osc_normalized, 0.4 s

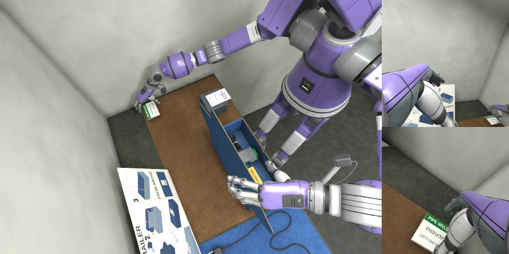R 545 -513 67, -1 0 -100, 97 -23 -1, 94, tips 15 -8 124, 21 101 125, 4 101 125, -12 101 122. L 496 131 475, -2 -77 -64, -95 21 -22, 96, tips 15 12 123, 21 -106 124, 4 -106 125, -13 -107 122. Base. Camera 655 186 1020, -20 -42 -89, -80 60 -10

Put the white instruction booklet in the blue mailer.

[0.001, -0.005, -0.203, 0.000, 0.000, 0.000, -0.96, 0.000, 0.000, 0.000, 0.000, 0.000, 0.000, 0.000, 0.000, 0.000, 0.000, 0.000, 0.000, 0.000, 0.000, 0.000, 0.000, 0.000, 0.000, -1.00, 0.000, 0.000, 0.000, 0.000, 0.000, 0.000, 0.000, 0.000, 0.000, 0.000, 0.000, 0.000, 0.000, 0.000, 0.000]
